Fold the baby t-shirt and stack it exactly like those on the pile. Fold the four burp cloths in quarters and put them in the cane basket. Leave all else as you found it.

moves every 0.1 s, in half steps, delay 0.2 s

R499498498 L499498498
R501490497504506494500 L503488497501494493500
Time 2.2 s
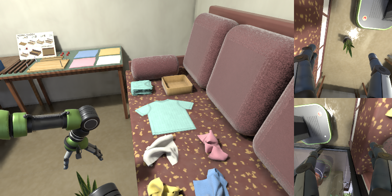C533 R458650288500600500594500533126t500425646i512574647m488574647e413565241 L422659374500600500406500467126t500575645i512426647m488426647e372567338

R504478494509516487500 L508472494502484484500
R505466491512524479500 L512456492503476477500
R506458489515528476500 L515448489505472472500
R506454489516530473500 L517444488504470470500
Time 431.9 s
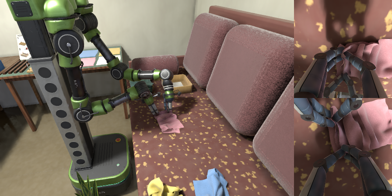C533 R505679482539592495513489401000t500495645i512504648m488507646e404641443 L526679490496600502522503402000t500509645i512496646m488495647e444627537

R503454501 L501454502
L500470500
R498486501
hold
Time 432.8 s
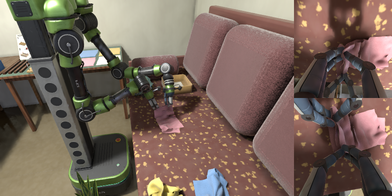C533 R505669483539592495513489401000t500495646i512504648m488507646e407642444 L526670490495600502522503402000t500509645i512496646m488495647e445626536

R505462491514488492500 L505460491498502490500
R508446488521484488500 L507444486498502486500
R509442485523484487500 L509438485497502484500
R511440486523484487500 L508436483497502484500
R512438488521484488500 L509434485497502484500
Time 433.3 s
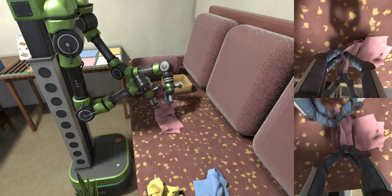C533 R506664481542590504518496402000t500495646i512504648m488507646e406642444 L527664488501600501521500402000t500509645i512496646m488495647e444626536

R513432494518490487500 L511430491497504484500
R514426498516496486500 L515424495497506484500
R515420504514502487500 L517420499498508486500
R516420506514504487500 L518416501498508486500
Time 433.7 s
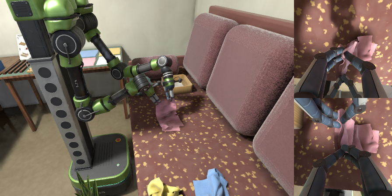C533 R509653480548586518526506404000t500495646i512504648m488507646e408642445 L530653486510599499519497402000t500509645i512496646m488495647e445626535

R516418506514506487500 L518416501498508486500
R517418508514506487500 L517418503497508484500
R516418517514506487500 L517418514495508485500
R515422528513504490500 L516422526496506486500
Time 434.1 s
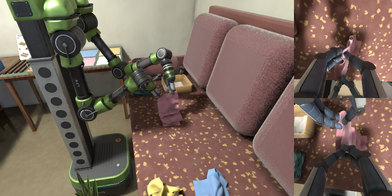C533 R511642481553581523525511404000t500495646i512504648m488507646e411642445 L533642486517598497515495401000t500509645i512496646m488495647e447624534

R516422539513504490500 L518422534496506486500
R517422543513502490500 L517422538496506486500
R517422543514502492500 L517422538496506486500
R514426540514502492500 L515426537497506488500
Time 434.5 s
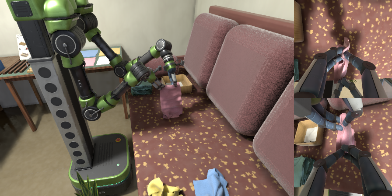C533 R515628485559576528522517404000t500495646i512504648m488507646e419641446 L536627489526596494510491401000t500509645i512496646m488495647e452621535

R509446529510502493500 L510444526
hold
R501488506 L501488506499502498500
hold
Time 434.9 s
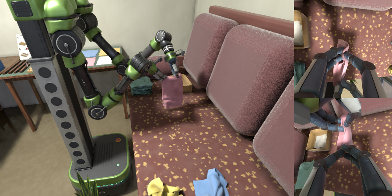C533 R517617491563571532522523405000t500495646i512504648m488507646e425641447 L539617494531595491507489401000t500509645i512496646m488495647e455619537

hold
hold
hold
hold
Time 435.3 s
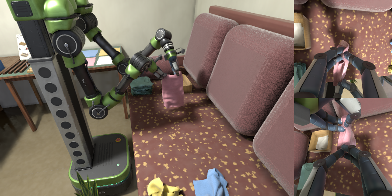C533 R518616491563570532522523405000t500495646i512504648m488507646e425641447 L539616495532594491506488401000t500509645i512496646m488495647e455619537

hold
hold
hold
hold
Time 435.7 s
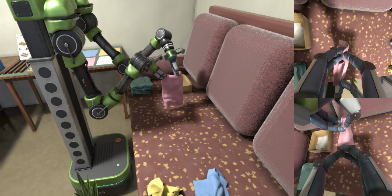C533 R518616491563570532522523405000t500495646i512504648m488507646e425641447 L539616495532594491506488401000t500509645i512496646m488495647e455619537

hold
hold
hold
hold
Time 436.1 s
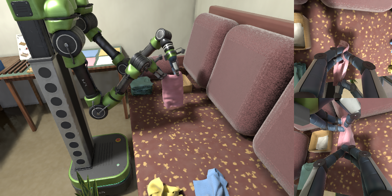C533 R518616491563570532522523405000t500495646i512504648m488507646e425641447 L539616495532594491506488401000t500509645i512496646m488495647e455619537

hold
hold
hold
hold
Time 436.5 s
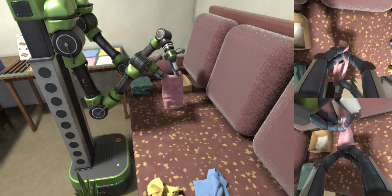C533 R518616491563570532522523405000t500495646i512504648m488507646e425641447 L539616495532594491506488401000t500509645i512496646m488495647e455619537

hold
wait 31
R505486526502500499500 L506488528499500498500
R513474553 L513478553498500496500
R520464574504498498500 L520470574
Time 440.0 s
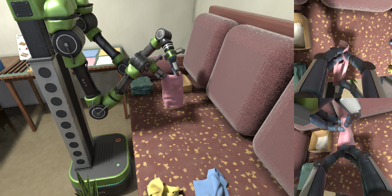C533 R518616492563570532522523405000t500495646i512504648m488507646e425641448 L539616495532594491506488401000t500509645i512496646m488495647e455619537

R522460582504498498500 L524470581498500496500
R522458582506498499500 L523468584498500496500
R522456582 L523468584497500497500
R522456582506498499500 L523468584498500496500
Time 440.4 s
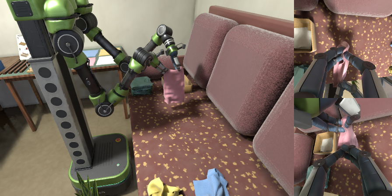C533 R521611503563570534523525406000t500495646i512504648m488507646e432639451 L543612506534594490506487401000t500509645i512496646m488495647e458618541

R523460584 L525468583498500496500
R526468587505498498500 L526476587498500496500
R530478590506498499500t500514493i500486494m500491496 L531482592
R531484592506496499500t500517491i500484492m500489495 L532486595
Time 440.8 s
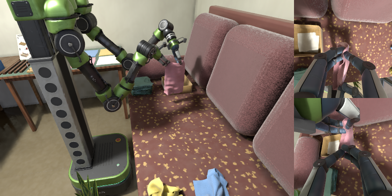C533 R526604518563569536524527407000t500495646i512504648m488507646e443635459 L548607521535593489505486401000t500509645i512496646m488495647e462614550

R531488593508496499500t500519490i500482491m500487494 L532488595
R532490595508496499500t500521487i500480489m500485492 L532490595
R532490595509498500500t500523485i500478488m500483491 L534490594
R531490593509498500500t500526484i500476487m500481491 L534490594
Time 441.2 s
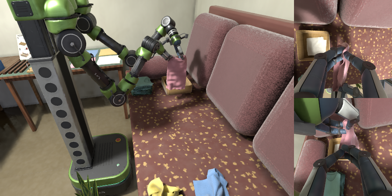C533 R532602533563567540525531408000t500495645i512504648m488507646e448632466 L553605536536593488505485401000t500509645i512496646m488495647e466611558

R531492592507498501500t500525484m500482491 L531490593
R524498586 L524498586
R514504579504498500500i500477487 L516506578503500501500
R507510574 L509512573
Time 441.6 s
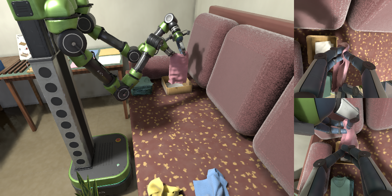C533 R537601546562566543526534410000t500496645i512504648m488507646e452628471 L558604550536593488505485401000t500509645i512496646m488495647e468607564

R505512568 L505512570
R505514568503498501500 L505514568503498501500
R503514569 L505514570503498503500
R503516569 L505514570
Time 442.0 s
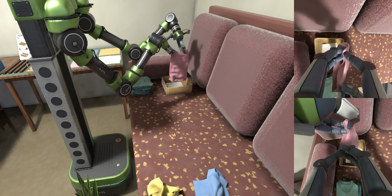C533 R539603560561566544526536410000t500496645i512504648m488507646e455625478 L560606564535593489505486401000t500509645i512496646m488495647e469604571

R503516569 L505516568505500502500
R498522563501498502500 L500520564
R493526558 L495526557505500502500
R492530554 L490532555
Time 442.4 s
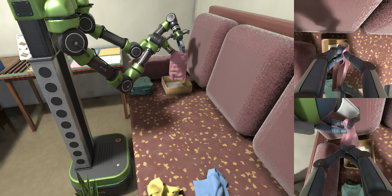C533 R540606572560566545527536411000t500496645i512504648m488507646e455622483 L561609575534594491506488401000t500509645i512496646m488495647e470602576

R489532553 L489534553503498503500
R489534553501500502500 L489534553503498503500
R488534551 L490532551505498502500
R490530542 L492528541
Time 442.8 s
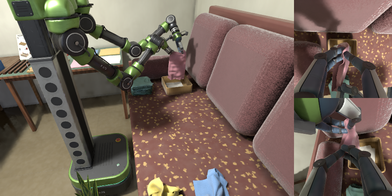C533 R539611581559567545527536411000t500496645i512504648m488507646e455620487 L560614585532594493507490401000t500509645i512496646m488495647e468603580

R492526530498500501500 L494526529504500500500
R492522521 L495522522
R492518517497500499500t500520488i500481490m500486493 L495518518504500500500
R494512511t500515493i500486493m500490496 L496512511
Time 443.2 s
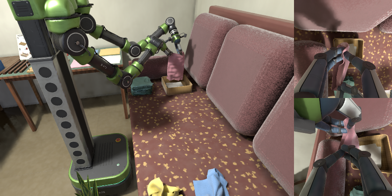C533 R538616587559568544526536410000t500496645i512504648m488507646e454619490 L559619591532595495507492401000t500509645i512496646m488495647e467603582

Rt500514493m500491496
Rt500513494i500487494m500492497
hold
R498498496
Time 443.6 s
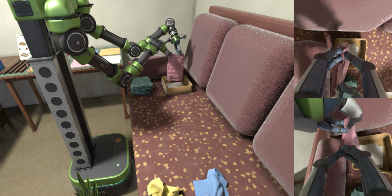C533 R537618589559568544526535410000t500495645i512504648m488507646e454619490 L559621592532595496507494400000t500509645i512496646m488495647e466604583

hold
hold
hold
R498498495 L498498496
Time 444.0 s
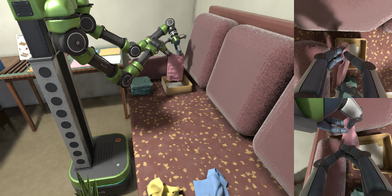C533 R537618589559568544526535410000t500495646i512504648m488508646e454619490 L559621592532595496507494400000t500509645i512496646m488495647e466604583

L499498494
R498496495
hold
hold
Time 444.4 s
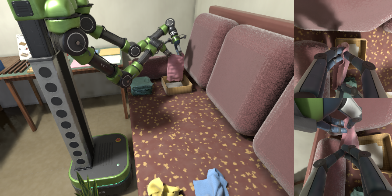C533 R537618589559568544526535410000t500495646i512504648m488508646e454619490 L559621592532595496507494400000t500509645i512496646m488495647e466604582

hold
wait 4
R498504490 L498504490
R496512482498502501500 L499512483499500503500
R498518477 L498518477
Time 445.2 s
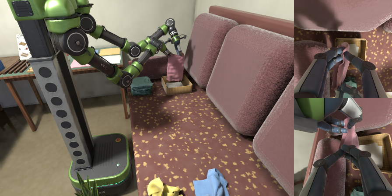C533 R537618589559568544526535410000t500495646i512504648m488508646e454619490 L559621592532595496507494400000t500509645i512496646m488495647e466604582

R499520474497502499500 L499520474
R500520471497500499500 L501520473501500502500
R500520471496500500500 L503520472
R500522471 L502522471502500504500
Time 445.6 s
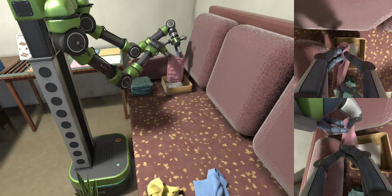C533 R537621586559568543525534410000t500495646i512504648m488508646e453621488 L559623589530595496507493400000t500509645i512496646m488495647e466605581

R502522471496502502500 L502522471
R502522471496502502500 L503522468
R503522468496502502500 L503524468503500501500
R504530465495502502500 L503530463503498503500
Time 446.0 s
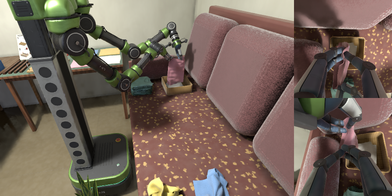C533 R538625581559569541525532409000t500495646i512504648m488508646e452623485 L560628584529596496507494400000t500509645i512496646m488495647e466607578

R504538461495502502500 L504538461503498503500
R505542458495500502500 L504542456504500505500
R504544456495500502500 L506544455504500505500
R504546456493502503500 L505546454506500504500
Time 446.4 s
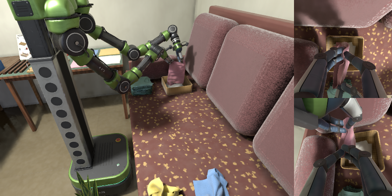C533 R539630576559571538524530408000t500495646i512504648m488508646e450625482 L560633579527596498508496400000t500509645i512496646m488495647e465609574

R504546456493502503500 L505546454
R504546456493502503500 L504546456503500503500
R504546456495502502500 L504546456504500505500
R506544455495502502500 L506544455
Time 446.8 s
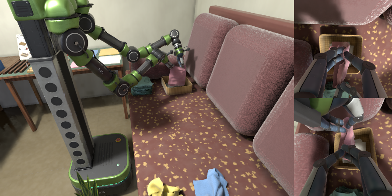C533 R540638569558574535523527406000t500495646i512504648m488508646e449628478 L562641572525597500508498400000t500509645i512496646m488495647e465610570

R505544458495502502500 L506542455506500504500
R503532468 L503530468
hold
hold
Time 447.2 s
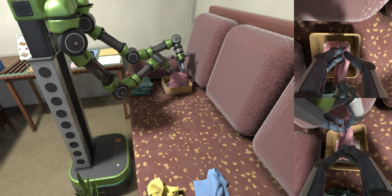C533 R541645562557576532521524405000t500495646i512504648m488508646e447630474 L563648565522597503508501400000t500509645i512496646m488495647e465611566

hold
hold
hold
hold
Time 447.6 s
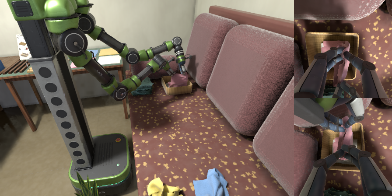C533 R541647561557576532521524405000t500495646i512504648m488508646e447630474 L563650564522597504508502400000t500509645i512496646m488495647e465611566

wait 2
R495510513498500501500 L497510512501498502500
R494524525497500503500 L494522525502498504500
R491534537495500504500 L492532536
R491538539494500505500 L491536539502500505500
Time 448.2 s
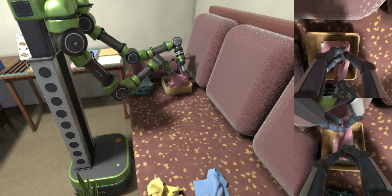C533 R541649562556577531521523405000t500495646i512504648m488508646e448629475 L563651565521598504509502400000t500509645i512496646m488495647e465611566

R490538542495500504500 L490536540504500505500
R490540540496500506500 L491536539504500505500
R492540535496500506500 L490536535504500505500
R492540530496500506500 L492536530504500505500
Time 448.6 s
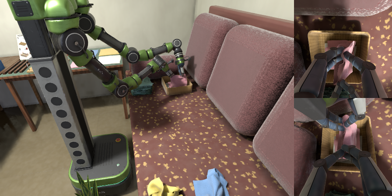C533 R540655569554579529520521404000t500495646i512504648m488508646e449627479 L561657572518598505509504400000t500509645i512496646m488495647e465610569

R493542527495500504500 L492538526504500505500
R492542526495500504500 L492540526
R492542526495500504500 L491540524504500505500
R491542524496500506500 L491540524
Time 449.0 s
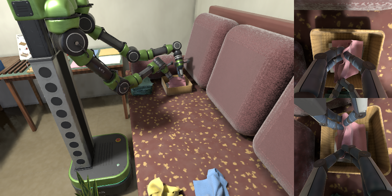C533 R539662574552581526519519404000t500495646i512504648m488508646e450625483 L560664577516598507508506401000t500509645i512496646m488495647e465609571

R493536519 L493534519504498505500
R494532511497500503500 L495528513
R495526509499500503500 L497524508
R495524509 L496522506503500501500
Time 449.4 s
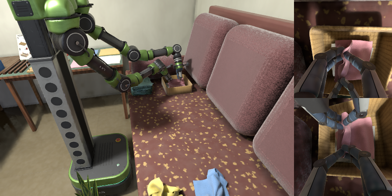C533 R538669578549583525519517403000t500495646i512504648m488508646e452623486 L559670581513599509509508401000t500509645i512496646m488495647e466608572

R494524507 L494524507
R496522506501500502500 L494522507503500501500
R497516503
L496506502501500502500
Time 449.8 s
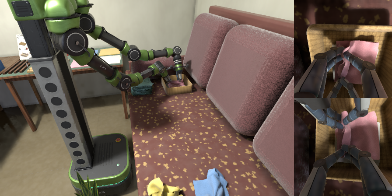C533 R537673579549584524518517403000t500495646i512504648m488508646e452622487 L559674582513599510509509401000t500509645i512496646m488495647e467607573

R497502499
hold
hold
hold
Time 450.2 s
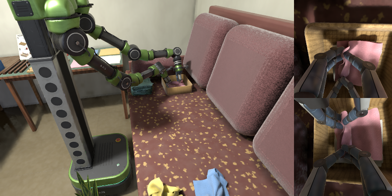C533 R537675579548584524518518403000t500495646i512504648m488508646e453621487 L559676583512599510509509401000t500509645i512496646m488495647e467606573

Rt500510495i500490495m500494497 Lt500478488i500517491m500518491
R497498499t500499498i500500498m500501499 Lt500492495i500504496m500505496
Rt500487500i500513499m500510500 Lt500507500i500489500m500490499
Rt500483500i500516499m500513500 L497498499t500513501i500484500m500485500
Rt500484501i500515500 Lt500515502i500483501m500484500
Rt500492501i500508500 Lt500509501i500490500m500491500
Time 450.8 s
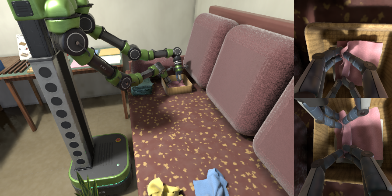C533 R537675580548584524518518403012t500485645i512513647m488515646e453621487 L559676583512599510509509401009t500514644i512488646m488487646e467606573

Rt500498500i500503500 Lt500503500i500497500m500497500
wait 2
R498496501
L497498499
L498498501
